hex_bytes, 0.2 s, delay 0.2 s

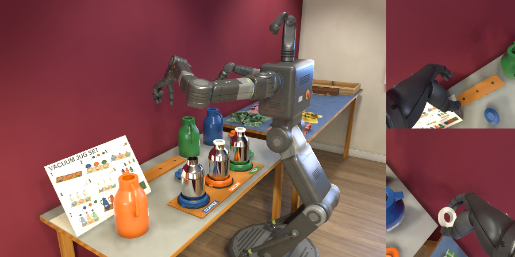R 132 535 2231, 0 100 0, -95 0 30, 51, tips 16 12 125, 24 79 126, 6 79 125, -10 42 57, -22 42 52. L -151 408 1600, 0 100 0, 81 0 -59, 67, tips 15 -6 124, 24 -88 125, 6 -88 125, -10 -41 66, -22 -39 60. Base. Camera 811, -1 33 94, 100 2 0

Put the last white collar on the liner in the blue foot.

8268047EF8007F68009E28008008008008008008008008008008008008008008007D68098088038078004DF800800800800800800800800800800800800800800800737A1F805
